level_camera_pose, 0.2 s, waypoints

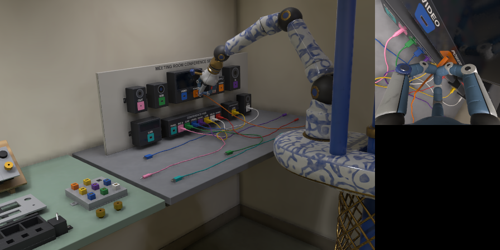R 51 325 1776, -39 80 46, 42 -29 86, 0, tips 0 -9 134, 4 2 130, -8 6 134. Base. Camera 526, -1 26 97, 100 5 0
R513581694461580546542471586000t500500500i500500500m500500500 B500500500

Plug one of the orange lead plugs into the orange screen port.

R511581696461580546542471586004t500515488i486492488m519488482
